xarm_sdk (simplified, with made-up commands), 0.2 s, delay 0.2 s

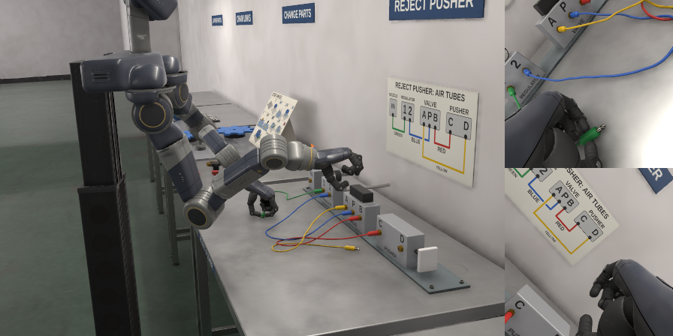R 590 -281 228, 61 0 -79, 75 31 58, 14, tips 17 26 106, 17 67 107, 6 44 75, -10 40 66, -22 39 59. L 372 126 -5, 0 -1 -100, -97 24 -1, 4, tips 18 -33 106, 18 -61 107, 6 -43 74, -10 -41 66, -21 -39 60. Base. Camera 293 -1635 631, 3 97 -25, 100 -4 -4
right.set_servo_cartesian([590.2, -281.5, 227.8, 143.4, 10.8, 104.7])
right.set_gripper_position(126)
right.move_thumb(16.8, 26.3, 106.4)
right.move_index(17.2, 67.5, 107.4)
right.move_middle(6.2, 43.5, 74.5)
right.move_ring(-10.0, 40.1, 66.2)
right.move_little(-21.7, 39.0, 59.3)
left.set_servo_cartesian([371.6, 125.8, -4.6, -179.7, -0.3, -104.0])
left.set_gripper_position(39)
left.move_thumb(17.8, -32.7, 106.3)
left.move_index(18.4, -61.0, 107.3)
left.move_middle(6.3, -43.3, 74.3)
left.move_ring(-9.7, -40.6, 66.4)
left.move_little(-21.4, -38.7, 59.9)
base.move(0.0, 0.0, 0.0)

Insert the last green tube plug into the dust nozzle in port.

right.set_servo_cartesian([590.3, -281.3, 228.0, 143.4, 10.9, 104.7])
right.move_thumb(16.9, 26.5, 105.8)
right.move_index(16.7, 67.5, 107.3)
right.move_middle(6.2, 43.7, 74.9)
right.move_ring(-9.7, 40.4, 66.0)
right.move_little(-21.4, 38.9, 59.6)
left.set_servo_cartesian([371.3, 126.0, -5.5, -179.8, -0.3, -103.9])
left.set_gripper_position(0)
left.move_thumb(18.2, -37.3, 104.4)
left.move_index(19.4, -54.7, 105.4)
left.move_middle(6.3, -43.6, 73.9)
left.move_ring(-9.8, -40.6, 65.8)
left.move_little(-21.2, -38.6, 59.9)
